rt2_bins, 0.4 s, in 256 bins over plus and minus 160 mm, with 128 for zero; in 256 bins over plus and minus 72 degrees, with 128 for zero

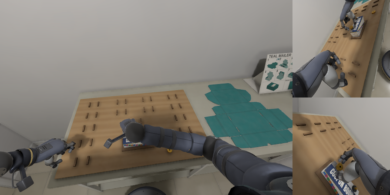R 426 50 952, 0 -1 -100, 94 35 0, 35, tips 15 22 124, 23 71 126, 6 72 125, -10 41 62, -22 40 57. L 339 318 986, 0 0 -100, -77 64 0, 18, tips 17 -24 106, 17 -70 108, 7 -44 74, -10 -41 66, -21 -39 60. Base. Camera 129 -12 1550, 67 -9 -73, -13 -99 0

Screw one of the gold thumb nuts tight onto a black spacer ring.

0 128 128 127 129 129 208 163 128 128 128 128 128 128 128 128 128 128 128 130 129 127 129 128 128 128 128 128 128 207 128 128 128 128 128 128 128 128 128 128 128 128 128 128 128 128 128 128
